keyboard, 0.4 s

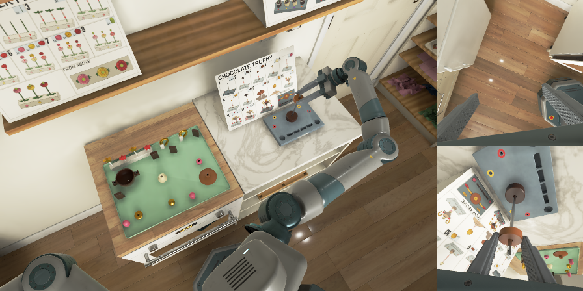R 354 1000 754, -62 78 4, -7 0 -100, 45. L -661 991 -234, 0 100 0, 52 0 85, 128. Base. Camera 2063, -1 89 46, 100 2 0

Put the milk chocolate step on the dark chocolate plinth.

R> f56 x7
